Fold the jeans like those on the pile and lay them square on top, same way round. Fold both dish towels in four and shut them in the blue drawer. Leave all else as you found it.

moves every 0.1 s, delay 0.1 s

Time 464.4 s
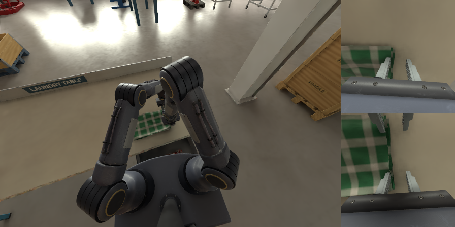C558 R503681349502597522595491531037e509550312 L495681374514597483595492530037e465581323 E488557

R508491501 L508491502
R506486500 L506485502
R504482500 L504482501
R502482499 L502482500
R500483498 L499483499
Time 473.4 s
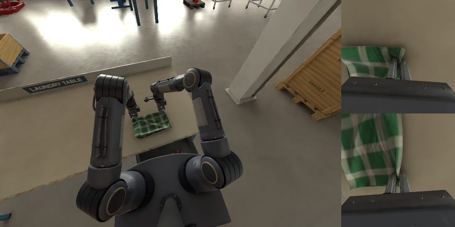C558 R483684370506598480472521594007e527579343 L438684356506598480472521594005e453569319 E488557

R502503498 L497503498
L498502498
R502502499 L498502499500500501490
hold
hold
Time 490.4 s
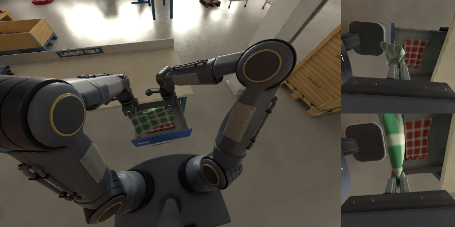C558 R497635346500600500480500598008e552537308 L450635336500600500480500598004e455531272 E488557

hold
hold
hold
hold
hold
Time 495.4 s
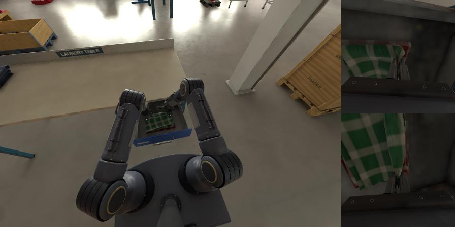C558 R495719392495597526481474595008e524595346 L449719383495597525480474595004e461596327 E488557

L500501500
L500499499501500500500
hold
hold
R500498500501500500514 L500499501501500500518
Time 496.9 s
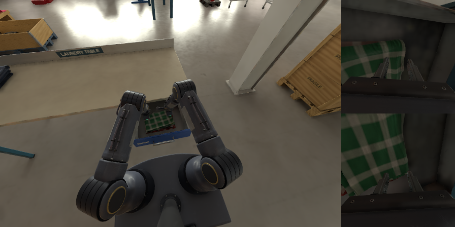C558 R494718397493593536481463591044e516595344 L448719388492593537481462591044e461596328 E488557

hold
R501492497 L500490498
R501483495 L501481496499500499500
R501472493499500500500 L502471493498500499500
R502466490497500500500 L502466490497500499500
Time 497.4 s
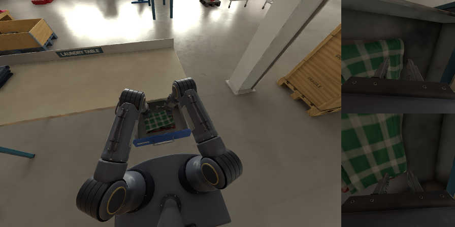C558 R494712396493593536481464591044e517589342 L448712386493593535481464591044e461590326 E488557

R503462487496500499500 L503464487495500499500
R504462484495500499500 L503464484494500499500
R503462482494500499500 L503464481494500499500
R504465481494500499500 L504466480494500499500
R504470480495502499500 L503466481495501499500
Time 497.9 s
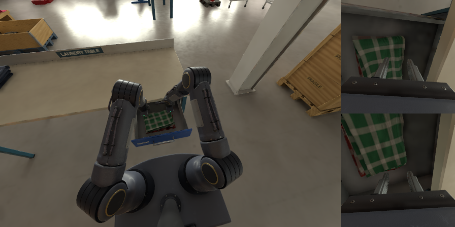C558 R496693388494596527481472594044e528572339 L450694378495596527481473594044e463573319 E488557

R504476481495504500497 L501467483495502499500
R504478481496507501500 L497467483495504500500
R505480481496510501500 L492468483495505501500
R505483481497511502496 L488468483496506501500
R505484481497511502495 L484469482496506500500
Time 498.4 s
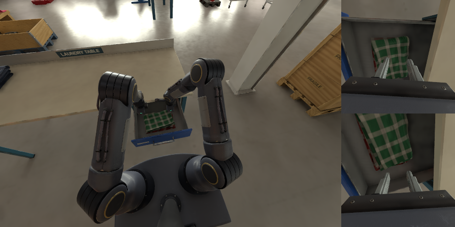C558 R498683379496598521494479597038e533561334 L448678370496598519487480597044e461559311 E488557

R506486481497511502500 L479469482496506500500
R506489481497511501500 L478471483496506500500
R505493484498509501500 L481476486497505500500
R503497488499506501500 L486484490498503501500
R502498494 L492491495
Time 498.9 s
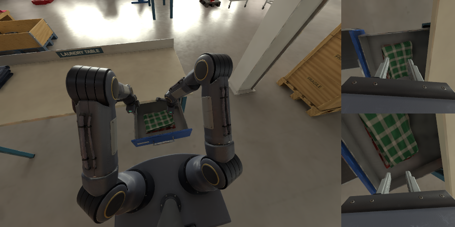C558 R501678371496598518511482598036e534555329 L438665363498599514496486599044e453549303 E488557

L498497498499501500500
hold
hold
R500501493499504500497 L500499499
R499503487499508501492
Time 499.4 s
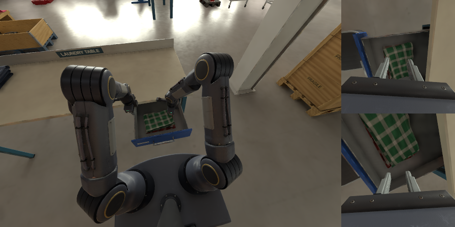C558 R501678370497598517513483598036e534555329 L438664362498599513497487599044e453548303 E488557

R499505480499513502500
R499506476499516503487
R498506474499517503500
R498506475499517503495
R498507475499517502500
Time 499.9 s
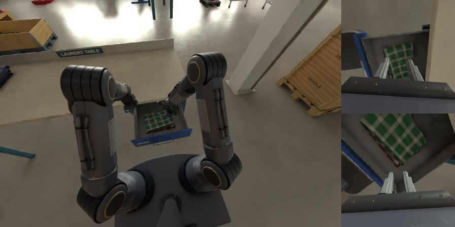C558 R500681358497599516539486591018e525553324 L438664362498599513497487599044e453548303 E488557

R498507476498518502495
R498507477498517503500
R498507477499518503497
R499507477499517503500
R498507477499518502500
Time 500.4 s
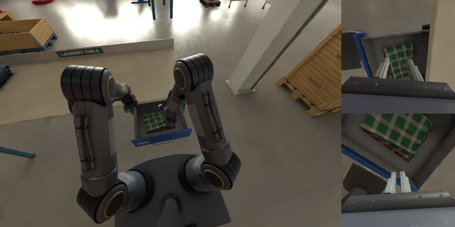C558 R499685347497599515566491574010e515552319 L438664362498599513497487599044e453548303 E488557

R498506478499517502500
R498506478499517502497
R498507480499517503500
R498508480499518503495
R498510481499517503500
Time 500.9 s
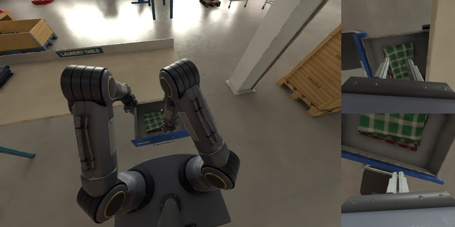C558 R498689336497599514586495550000e505554314 L438664362498599513497487599044e453548303 E488557

R498513483499517502500
R498522484499517502500
R498532485499517503500
R499538490501513503500
R499538496502508502500
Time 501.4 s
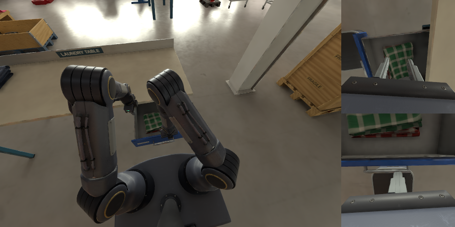C558 R497702329497599514597500524000e494566317 L438664363498599513497487599044e453548303 E488557

R499531500502504501500
R499521501502501501500
R500511501
R500503500
hold
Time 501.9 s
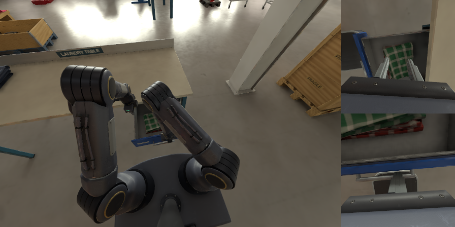C558 R497712330496599517598501520000e489577319 L438664362498599513497487599044e453548303 E488557

hold
R500499502501500500500
R499499506502500500500
R499499508503500500500
R499499508504500501500
R498499508504500501500
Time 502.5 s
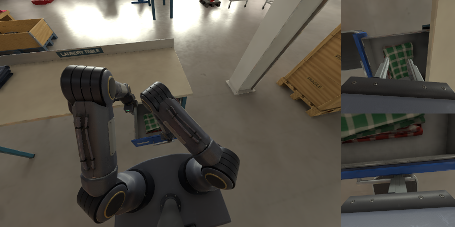C558 R496712332496598520598500520000e488577318 L438664362498599513497487599044e453548303 E488557

R498499510504500501500
R497499516505500501500
R496499521507500502500
R495499526509501502500
R494499529510501502500
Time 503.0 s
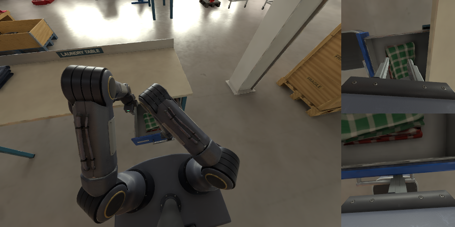C558 R495712337495596526598500521000e486579317 L437664363498599513497487599044e453549303 E488557

R494499533512500502500e486511490
R494498533514500503500
R494498533514500503500
R494498533514501503500
R494498534514501503500
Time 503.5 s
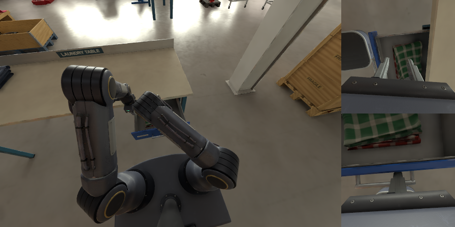C558 R492713350491590543598499521000e480585313 L438664363498599513497487599044e453549303 E488557

R494498533515501503500
R494498533514500503500
R494498532514500503500
R495498533514500503500
R495498532513500503500e491523493
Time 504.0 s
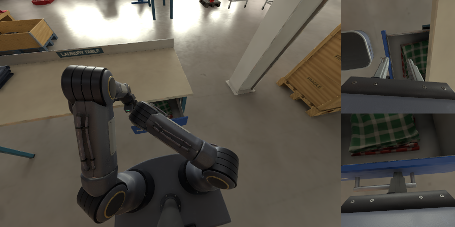C558 R490713363488579561598499521000e475595309 L438664363498599513497487599044e453549303 E488557

R495498532512501503500e492523493
R495498531512501503500e494524495
R495498531512501503500
R495498531512500503500
R495499531512500502500
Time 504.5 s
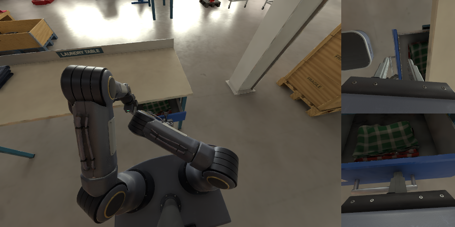C558 R487713376485566574598500521000e472606307 L438664363498599513497487599044e453549303 E488557

R496499530512500502500
R496499530511501502500e503521505 Le501500500
R496499530510501503500e507515512
R496499530509500502500e512510520
R496499530508500502500e514509522
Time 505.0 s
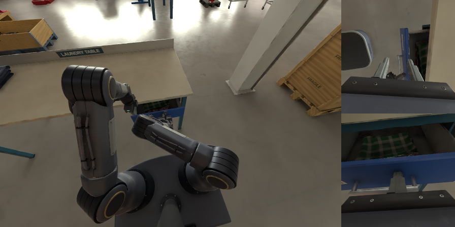C558 R484714389482552584598500521000e474614310 L438664363498599513497487599044e453549303 E488557

R496499529507501502500e515507522
R496499530507501502500e516508522
R496499530507501501500e514511518
R496500529507500501500e515513518
R496500528507500501500e517512519
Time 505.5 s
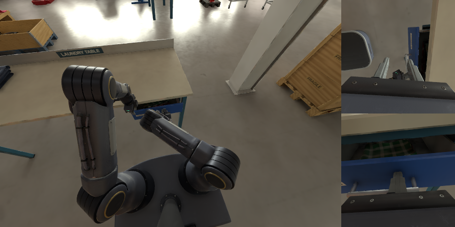C558 R482714401481541589598500521000e480619319 L438664363498599513497487599044e453549303 E488557

R497500527506501502500
R497500524505501501500
R499499518503500501500e511508511
R500499511
R501499508
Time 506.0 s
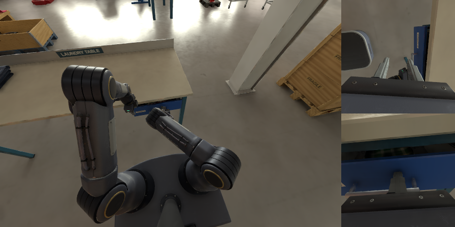C558 R480714409480534592598500521000e485622324 L438664363498599513497487599044e453549303 E488557

hold
hold
R501499506501501500500
R501499507
R501499509
R500499510
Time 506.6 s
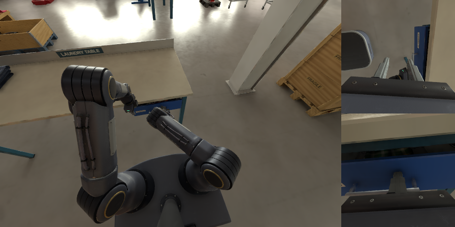C558 R480714410480534592598500521000e485623324 L438664363498599513497487599044e453549303 E488557

R500499511
R500499511
R501499510
R501499510
R501499510
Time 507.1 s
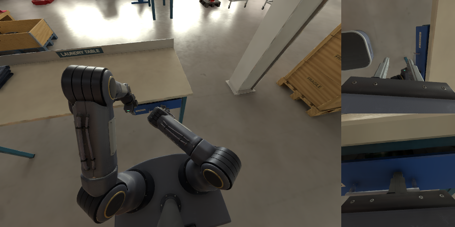C558 R479714412480534592598500521000e486623325 L438664363498599513497487599044e453549303 E488557

R500499511
R501499510
R501499510
R501499510
R500499511
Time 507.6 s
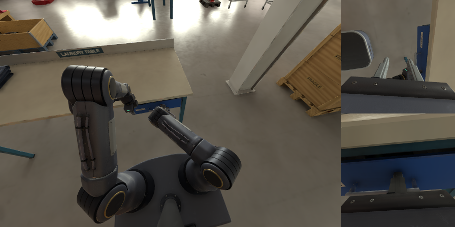C558 R479714415480534592598500521000e487624326 L438664363498599513497487599044e453549303 E488557

R501499510
R501499510
R501499510
R501499510
R501499509
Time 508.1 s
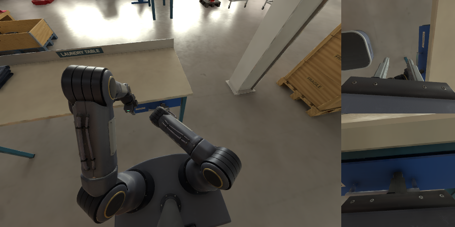C558 R478714417480534592598500521000e488625327 L438664363498599513497487599044e453549303 E488557

R501499509
R501499509
R501499510
R501500500500500500500
R502500500
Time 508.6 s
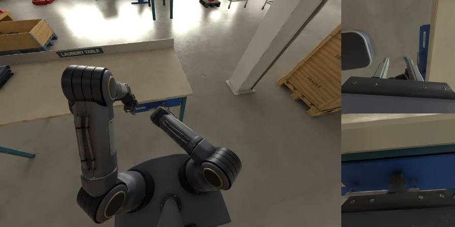C558 R478714418480534592598500521000e489625327 L437664363498599513497487599044e453549303 E488557

hold
hold
hold
hold
R504497490499501500510 L500498499500500500504
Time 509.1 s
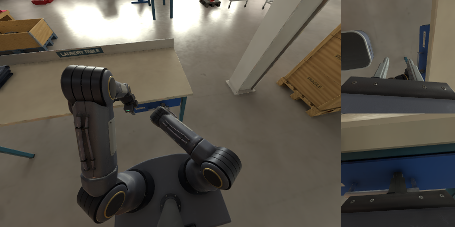C558 R478714418480534592598500521000e489625327 L438664362498599513497487599044e453548303 E488557

R507495479498501500518 L498498498500500500512
R509492468497501499500 L497497497
R512490463496501499533 L496496496500500500519
R517485462492501498500 L495495496
R521482464488501498520 L494495496500500500515
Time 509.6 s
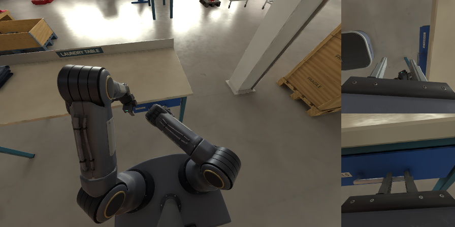C558 R484710403482541590598500520033e484613323 L436662361498599513497487599063e452547301 E488557

R525478467485500497500 L494495496
R527475470485500497517 L494495495500500500507
R530472473485500497500 L494494495
R529471477485500497508 L494494495500500500503
R529470482484501497500 L495495495
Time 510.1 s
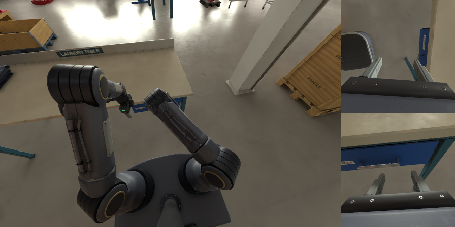C558 R497697388485563576598500520070e491586325 L432660359498599513497487599079e450545299 E488557

R529470486483501497505 L495495495
R529470488483500497500 L495495496
R529470488483500496505 L495495496501500500505
R530468489483500496500 L495496496
R531467490483500496505 L494495495
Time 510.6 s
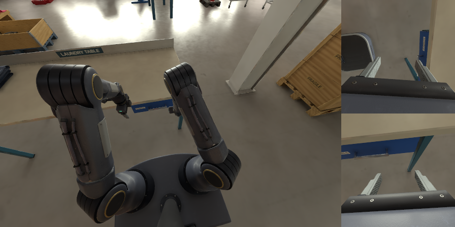C558 R511682382490583554598499519080e514559325 L430658358498599514497486599084e448544297 E488557

R531465492483500497500 L495495495
R530466494484500497503 L495496496500500500504
R525471497487500497500 L496497497
R517480498490500498500 L497497497
R508490499
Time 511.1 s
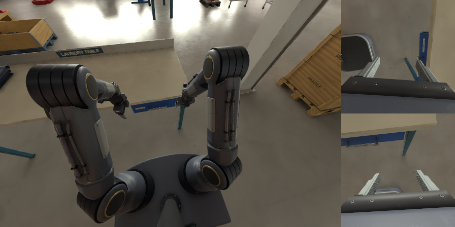C558 R524667380494595532598499520088e539546320 L427656356498599513497486599088e446542296 E488557

hold
R500499499
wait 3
R499500499
hold
hold
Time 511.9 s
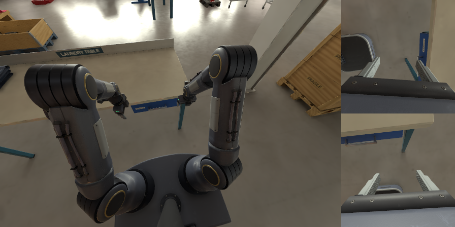C558 R525666380494595530598499520088e541545320 L427656356498599513497486599088e446542295 E488557

hold
E508496
E530485
E563470
E598453
E626441
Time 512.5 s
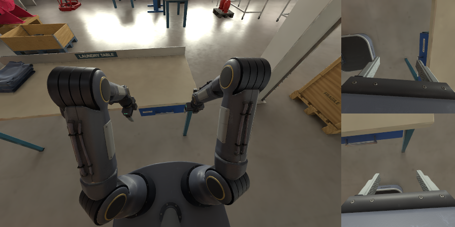C552 R553668371500595531600499500088e556547309 L452658366501599514516486598088e459544303 E500552

E641434
E639434
E622442
E592456
hold
